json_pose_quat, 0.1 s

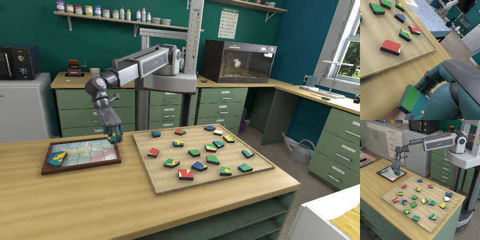R 662 -133 70, -1 1 -100, 67 74 0, 38, tips 15 18 122, 24 71 123, 7 71 123, -8 29 66, -16 31 57. Base. Camera 1405 136 490, -92 0 -38, -4 100 9
{"arm": {"position": [0.662, -0.133, 0.070], "rotation": [0.007, -0.360, -0.933, -0.001], "gripper": 0.038, "thumb": [0.015, 0.018, 0.122], "index": [0.024, 0.071, 0.123], "middle": [0.007, 0.071, 0.123], "ring": [-0.008, 0.029, 0.066], "little": [-0.016, 0.031, 0.057]}, "base": [0.000, 0.000, 0.000]}

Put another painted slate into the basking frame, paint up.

{"arm": {"position": [0.702, -0.174, 0.070], "rotation": [0.003, -0.420, -0.907, 0.003], "gripper": 0.023, "thumb": [0.015, 0.029, 0.120], "index": [0.023, 0.065, 0.122], "middle": [0.006, 0.066, 0.121], "ring": [-0.008, 0.029, 0.063], "little": [-0.016, 0.031, 0.056]}}
